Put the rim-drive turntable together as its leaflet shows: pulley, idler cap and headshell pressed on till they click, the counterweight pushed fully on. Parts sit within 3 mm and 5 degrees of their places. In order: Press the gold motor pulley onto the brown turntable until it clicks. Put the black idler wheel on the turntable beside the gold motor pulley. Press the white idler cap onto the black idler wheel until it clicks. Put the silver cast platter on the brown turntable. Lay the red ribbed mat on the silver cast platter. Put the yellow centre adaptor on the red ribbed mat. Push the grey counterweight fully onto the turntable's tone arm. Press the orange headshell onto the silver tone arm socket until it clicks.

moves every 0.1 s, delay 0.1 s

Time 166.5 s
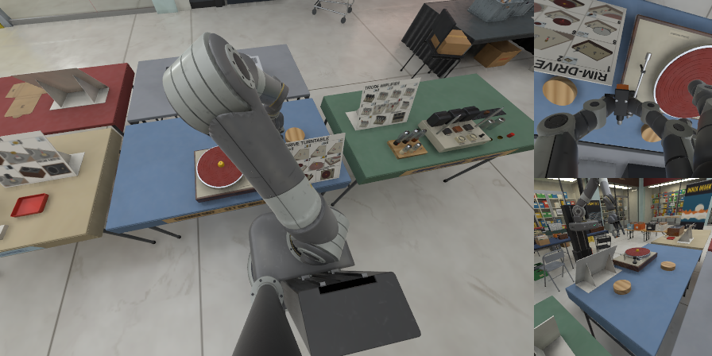C563 R504671389495599513407500463012t500478675i530594677m500513678r470593677e483543305 E490563

hold
hold
hold
hold
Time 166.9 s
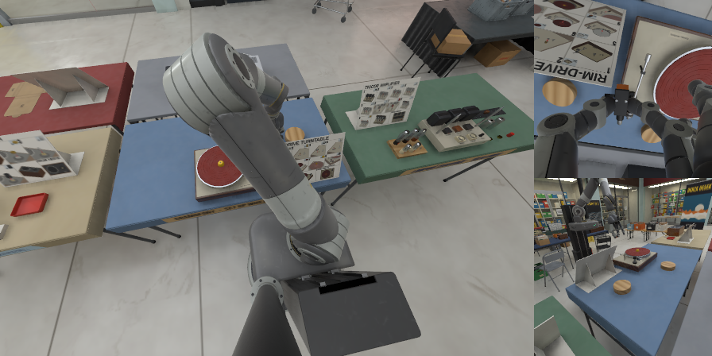C563 R504671389495599513407500463012t500478675i530594677m500513678r470593677e483543305 E490563

hold
R498510495
R495520488
R492528481500501500500
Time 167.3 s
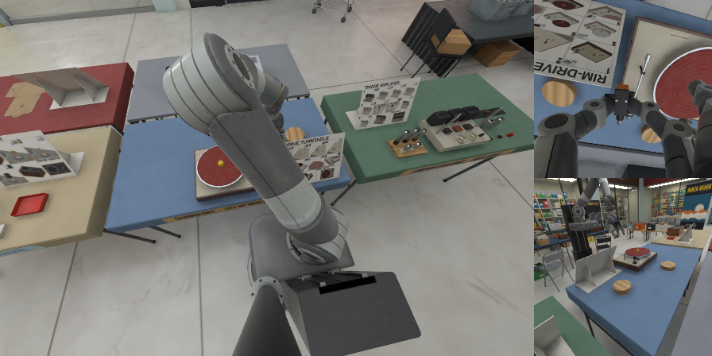C563 R503674387495599512407500463012t500478675i530594677m500513678r470593677e482544305 E490563

R492533475500502499500t500511496m500483493r500501499
R492534469500504498500t500513495i500501499m500480491
R491532467500505498500t500516494m500477489
R491533468500506498500t500518493m500474487r500501500
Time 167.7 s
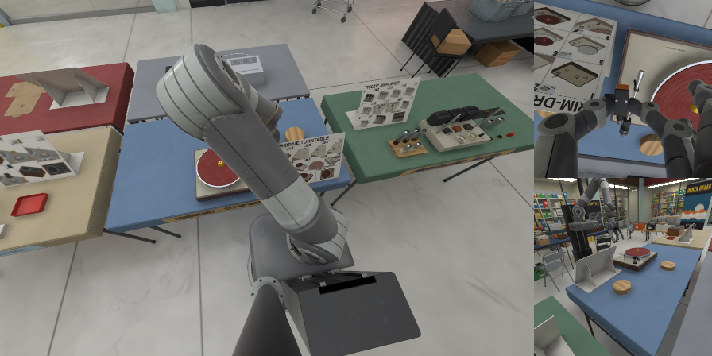C563 R500689375497599512406502467012t500478675i530594676m500513678r470594676e477548304 E490563

R491535472500506498500t500520492m500471485
R490538479500505498500t500521491m500468483
R489540486500504498500
R490539493499503499500
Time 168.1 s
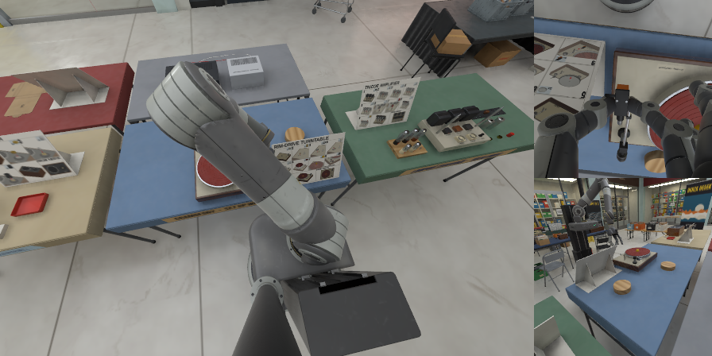C563 R495705365502599513403505475011t500479675i530595676m500513678r470595676e470556307 E490563

R491534499
R493527503e491522514
R494521504
R495514503
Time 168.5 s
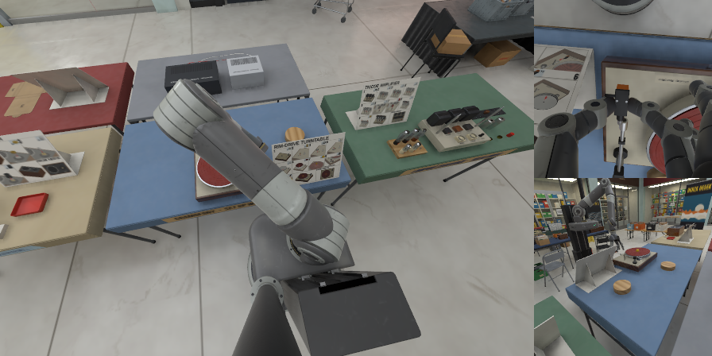C563 R492719364503599512403506477011t500479675i530595676m500513678r470595676e465566313 E490563

R497509503
R499505502t500519492i500499501m500471485r500499500
R500503501t500513495i500498501m500479491r500498501
Rt500509497i500497501m500485494r500498501
